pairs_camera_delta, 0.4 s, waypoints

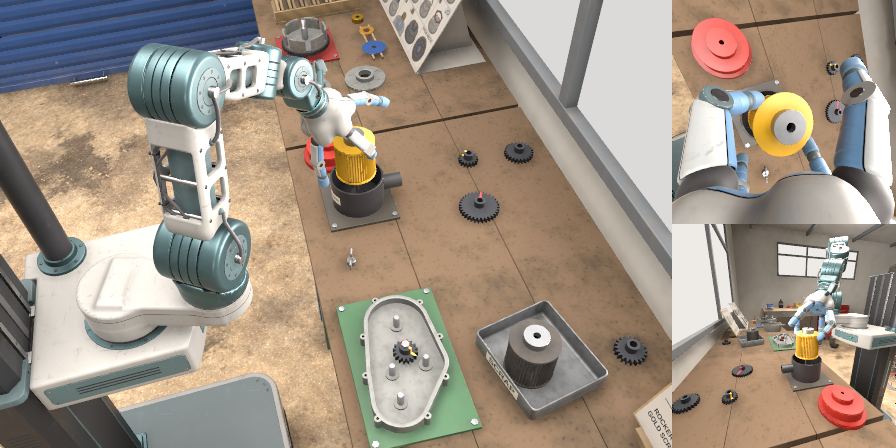R 34 -164 1295, 45 31 84, 66 52 -54, 75, tips 0 -47 156, 99 0 155, 0 48 157, -98 0 156. Camera 1024, -7 -67 -74

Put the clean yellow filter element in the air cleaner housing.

position x=+3 y=+28 z=+30 rotation rx=+0.1 ry=+0.0 rz=-0.1 grip=-15 thumb thumb_x=+0 thumb_y=+17 thumb_z=-4 index index_x=+0 index_y=+0 index_z=+0 middle middle_x=+0 middle_y=-28 middle_z=-8 ring ring_x=+0 ring_y=+0 ring_z=+0
